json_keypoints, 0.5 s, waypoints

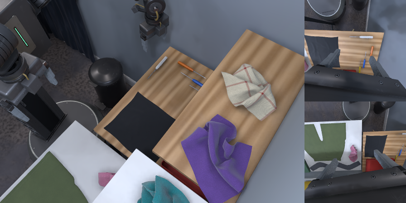R 438 -127 1277, 0 0 -100, 0 100 0, 110. L 540 348 1050, 0 0 -100, 38 93 0, 89. Base. Camera 858 -269 1842, -23 41 -88, 90 44 -3
{"right": {"points": [437.9, -127.7, 1397.4, 438.0, -192.4, 1277.2, 438.4, -62.4, 1277.6]}, "left": {"points": [540.1, 348.3, 1170.3, 560.3, 398.7, 1050.3, 519.1, 297.9, 1050.4]}, "base": [0.0, 0.0, 0.000]}

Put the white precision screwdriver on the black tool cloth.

{"right": {"points": [438.1, -127.7, 1397.3, 438.2, -192.4, 1277.2, 438.6, -62.4, 1277.5]}, "left": {"points": [537.0, 366.1, 1122.7, 569.9, 401.9, 1002.6, 503.0, 330.3, 1002.9]}, "base": [-0.1, 0.0, 0.000]}
